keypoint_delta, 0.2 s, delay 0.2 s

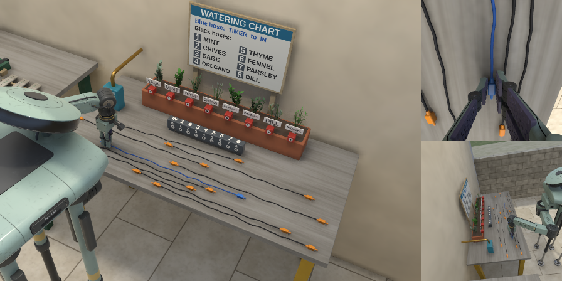R -376 1293 1375, -8 100 4, -42 0 -91, 13. Base. Camera 1320, 4 67 74, 100 -6 0

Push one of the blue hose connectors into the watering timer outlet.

R497465506499499490504499517 B500500500
